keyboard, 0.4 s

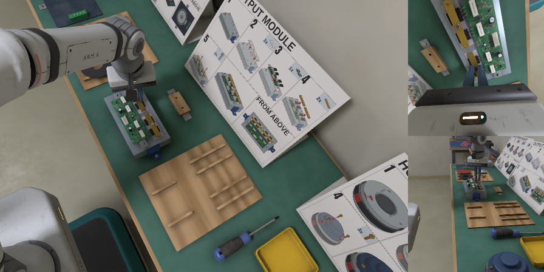R -117 665 407, 1 100 1, -97 1 -26, 8. Camera 1581, 10 91 40, 99 -11 0

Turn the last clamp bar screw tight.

> e48 j1 x8
